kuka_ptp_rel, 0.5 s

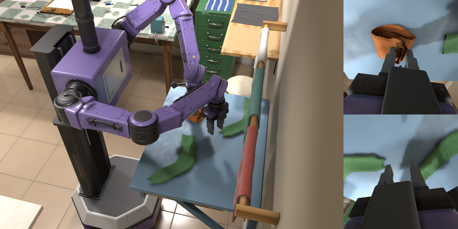R joints 95 16 82 78 -56 -103 133, 551 -27 881, 5 -4 -100, -62 -78 0, 40. L joints 135 15 33 115 -40 -49 63, 430 110 836, 0 0 -100, -17 -99 0, 26. Torso joints 681. Base. Camera 648 -963 1865, -21 69 -70, 97 26 -3

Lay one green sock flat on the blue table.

L: PTP_REL {A1 2.09, A2 3.33, A3 0.13, A4 -1.08, A5 1.42, A6 -3.90, A7 -1.34}
